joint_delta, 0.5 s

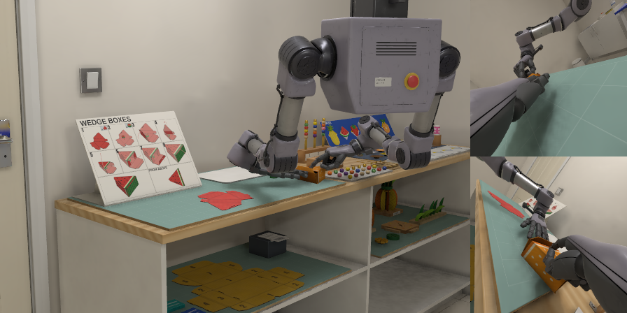R joints 19 4 88 61 -82 -66, 544 -118 834, 13 38 -91, 30 86 41, 0, tips 33 78 95, 27 113 120, 5 40 64, -11 37 59, -27 36 54. L joints 23 -2 74 57 -92 -83, 511 69 785, 2 -37 -93, -3 93 -37, 32, tips 56 -104 74, 30 -143 97, 5 -158 96, -20 -145 97, -44 -122 85. Torso joints 453. Base. Camera -1569 935 1297, 94 -31 -17, -31 -95 0

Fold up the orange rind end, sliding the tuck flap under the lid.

R498492499473493499500t500500500i498481505m500500501r500500500l500500500 L498512475513512477500i500500501m500499499r500500500l500500500 B500500500
